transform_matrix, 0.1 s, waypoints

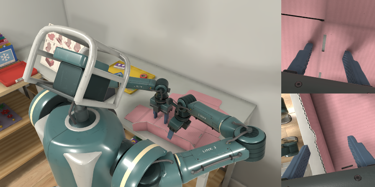R 433 -76 78, 7 25 -96, 100 0 7, 70. L 516 65 15, 1 0 -100, -1 -100 0, 56. Base. Camera -253 -480 882, 60 53 -60, 65 -76 -2
right matrix: -0.019 0.997 0.069 0.433 0.967 0.001 0.254 -0.076 0.253 0.071 -0.965 0.078; gripper: 0.070
left matrix: 1.000 -0.008 0.005 0.516 -0.008 -1.000 -0.002 0.065 0.005 0.002 -1.000 0.015; gripper: 0.056
base: 0.000 0.000 0.000

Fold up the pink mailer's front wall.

right matrix: -0.015 0.998 0.068 0.435 0.967 -0.003 0.253 -0.076 0.253 0.070 -0.965 0.077
left matrix: 1.000 -0.007 -0.001 0.515 -0.007 -1.000 0.000 0.066 -0.001 0.000 -1.000 0.007
